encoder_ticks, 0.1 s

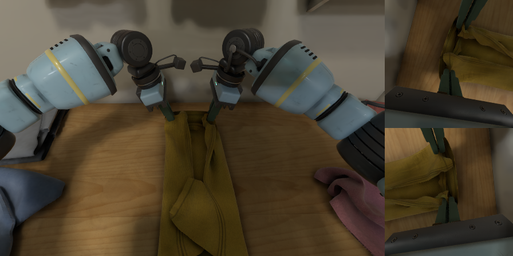R joints 111 14 -63 66 -101 95 -46, 634 -57 51, 1 26 -97, 100 7 3, 4. L joints 118 20 -77 71 92 -84 -36, 630 65 53, 3 -31 -95, -100 -8 0, 2. Torso joints 301. Base. Head 0 45. Camera 228 0 404, 71 0 -71, 0 -100 0
3314,2209,1329,2804,895,3123,1525,4,3388,2281,1177,2856,3089,1096,1638,2,301,0,0,2048,2047,2560

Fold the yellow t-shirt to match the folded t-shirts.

3316,2239,1334,2883,889,3126,1570,1,3399,2304,1182,2918,3077,1095,1678,0,301,0,0,2048,2047,2559
